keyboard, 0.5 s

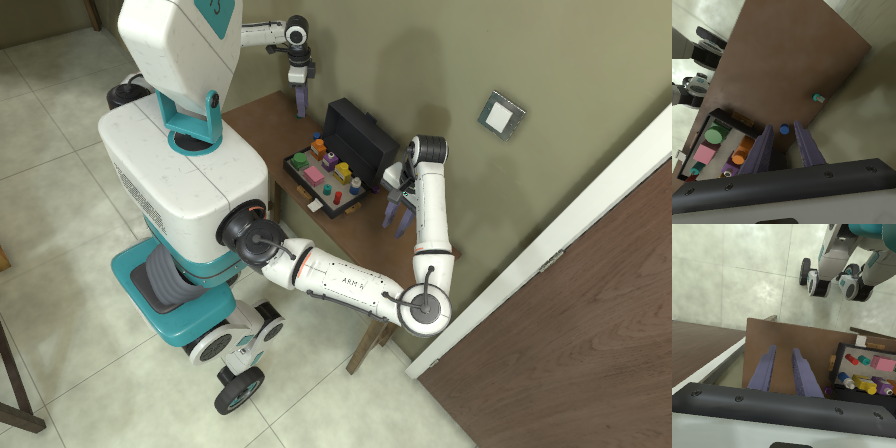R 252 783 560, 0 100 0, -67 0 74, 30. L 14 865 1064, 14 99 -2, 12 0 99, 39. Base. Camera 980, 11 81 58, 99 -14 0

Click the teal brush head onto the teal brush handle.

L> a14 f27 w81 q29 l2
